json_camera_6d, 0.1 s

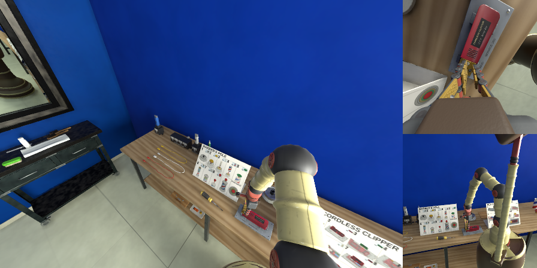R 297 510 902, 0 81 58, -18 57 -80, 14. Base. Camera 1014, 0 -81 -59
{"arm": {"position": [0.297, 0.510, 0.902], "rotation": [0.984, 0.107, -0.146, -0.181, 0.573, -0.800], "gripper": 0.014}, "base": [0.000, 0.000, 0.000]}

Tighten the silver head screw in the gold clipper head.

{"arm": {"position": [0.297, 0.508, 0.906], "rotation": [0.947, -0.189, 0.261, 0.322, 0.550, -0.771], "gripper": 0.014}, "base": [0.000, 0.000, 0.000]}
